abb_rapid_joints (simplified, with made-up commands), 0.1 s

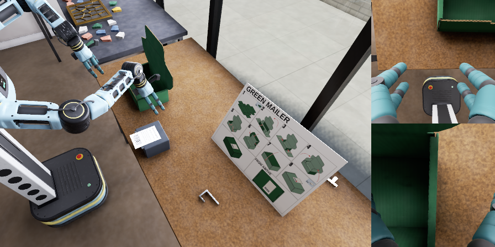R joints 69 27 -72 64 60 -76 127, 644 -186 829, 28 -1 -96, -1 -100 1, 112, tips 19 -92 115, 19 93 114, -19 92 115, -19 -91 115. L joints 103 35 -105 113 -98 75 -12, 466 83 919, 26 -1 -97, -4 -100 0, 83, tips 19 50 131, 19 -50 131, -19 -50 131, -19 51 131. Torso joints 653. Base. Camera 398 -933 1629, 31 53 -79, 86 -51 -1
T_ROB_R: MoveAbsJ [69.1,26.7,-72.1,64.0,59.6,-75.6,126.6], v10, fine, tool0;
T_ROB_R: g_MoveTo 111.7;
T_ROB_R: Set_thumb [18.8,-92.5,114.6];
T_ROB_R: Set_index [18.6,92.8,114.3];
T_ROB_R: Set_middle [-18.6,92.3,114.9];
T_ROB_R: Set_ring [-18.6,-91.4,115.2];
T_ROB_L: MoveAbsJ [102.9,34.5,-105.0,112.8,-98.1,75.4,-12.5], v10, fine, tool0;
T_ROB_L: g_MoveTo 83.3;
T_ROB_L: Set_thumb [18.7,49.7,131.3];
T_ROB_L: Set_index [18.6,-49.8,131.1];
T_ROB_L: Set_middle [-18.6,-50.5,130.9];
T_ROB_L: Set_ring [-18.6,50.5,131.0];
Set_torso [652.7];
Set_base [0.0,0.0,0.0];

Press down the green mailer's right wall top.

T_ROB_R: MoveAbsJ [68.6,23.5,-73.7,59.0,54.4,-70.8,129.4], v200, fine, tool0;
T_ROB_R: Set_thumb [18.8,-94.1,113.0];
T_ROB_R: Set_index [18.6,93.5,113.6];
T_ROB_R: Set_middle [-18.6,94.6,113.1];
T_ROB_R: Set_ring [-18.6,-94.2,112.7];
T_ROB_L: g_MoveTo 83.8;
T_ROB_L: Set_thumb [18.7,49.9,131.2];
T_ROB_L: Set_index [18.6,-50.2,131.1];
T_ROB_L: Set_middle [-18.6,-50.5,130.8];
T_ROB_L: Set_ring [-18.6,50.3,131.1];
Set_base [0.0,-0.1,0.0];
